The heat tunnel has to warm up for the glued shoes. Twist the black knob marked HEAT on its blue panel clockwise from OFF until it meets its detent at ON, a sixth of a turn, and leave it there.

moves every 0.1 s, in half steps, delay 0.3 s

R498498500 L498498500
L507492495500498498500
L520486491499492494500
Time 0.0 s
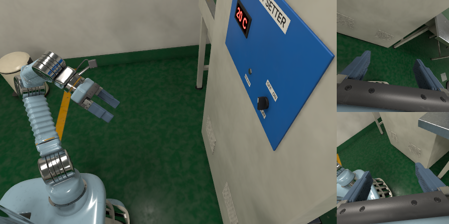C551 R472651240530555578590511458094e380628222 L450645370573563473502458409094e353657418

L541474482500486488500
L558468477501480484500
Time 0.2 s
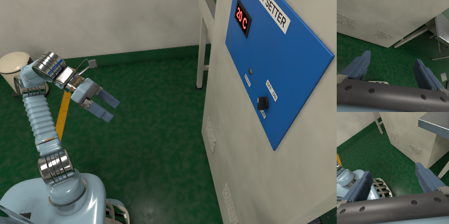C551 R472651240530555578590511458094e380628222 L450645370573563473502458409094e353657418

L578458468500474478500
L591452464500472474500
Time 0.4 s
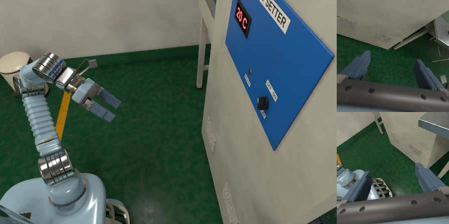C551 R472651240530555578590511458094e380628222 L452643369575561475504458409094e354656417

L599448464501472472500
L603448464501474472460
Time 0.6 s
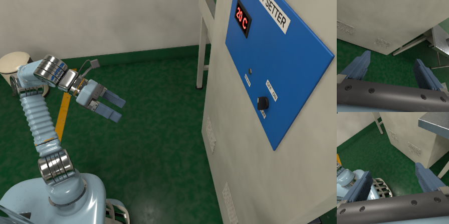C551 R472651240530555578590511458094e380628222 L461639366582555483509458410094e356649412

L605448464501476472460
L605450464501478472460
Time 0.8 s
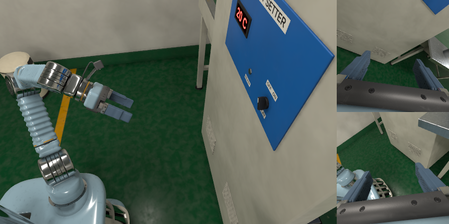C551 R472651240530555578590511458094e380628222 L468636363586549489513457411094e357645409

L607452467501480472500
L609454467503484472500
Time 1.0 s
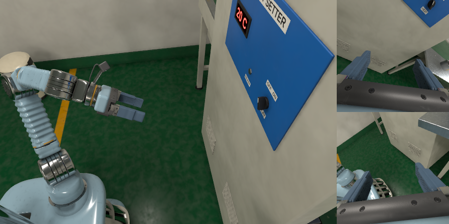C551 R472651240530555578590511458094e380628222 L478631360591542496517456412094e361639402

L608456469502488474500
L608456469502490474461
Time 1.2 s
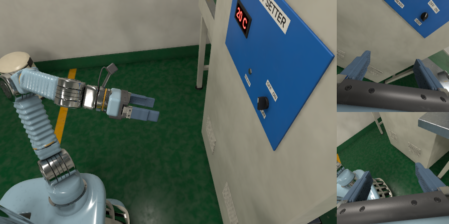C551 R472651240530555578590511458094e380628222 L488627356594534503519455413094e366633395

L608458471500494474500
L612460472500496474500
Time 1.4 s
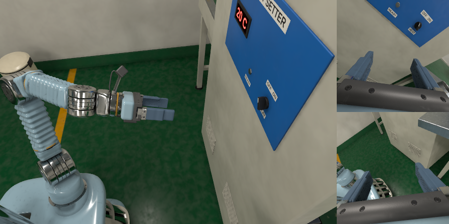C551 R472651240530555578590511458094e380628222 L499623353596526508519454414075e373629388

L605464477500500478500
L595468479501500480500
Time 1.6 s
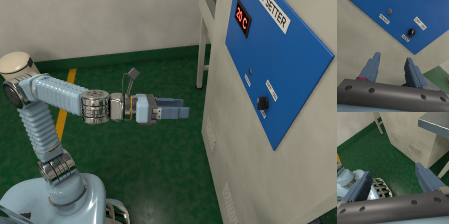C551 R472651240530555578590511458094e380628222 L510619350598518511519453414047e381626381

L578474484501502484500
L560480490500502486500e547506461
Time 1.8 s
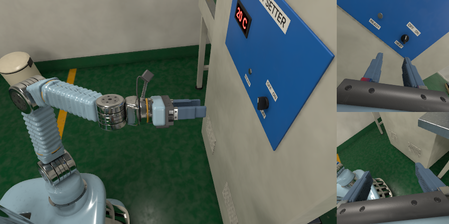C551 R472651240530555578590511458094e380628222 L521616347599511512516451414044e389625375

L535484494500502490500
L515488496
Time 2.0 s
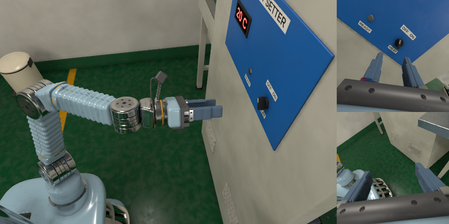C551 R472651240530555578590511458094e380628222 L530613345599505512513451414044e397625369

hold
hold
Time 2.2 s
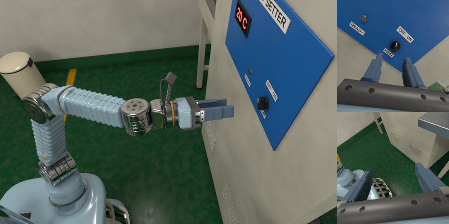C551 R472651240530555578590511458094e380628222 L535612344599502511510450414044e402626365

hold
hold
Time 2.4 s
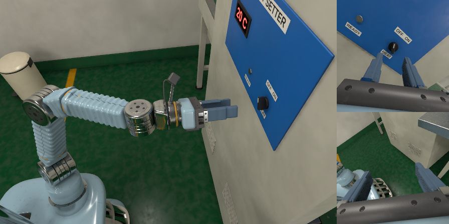C551 R472651240530555578590511458094e380628222 L536611343599500510509450414044e404626364

hold
L495494503
L495492503
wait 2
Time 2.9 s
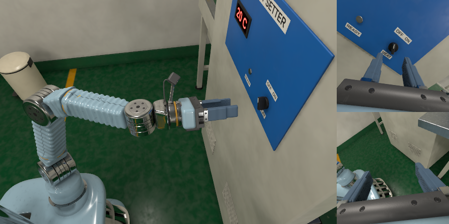C551 R472651240530555578590511458094e380628222 L537611343599500510509450414044e404626364

hold
L517498505
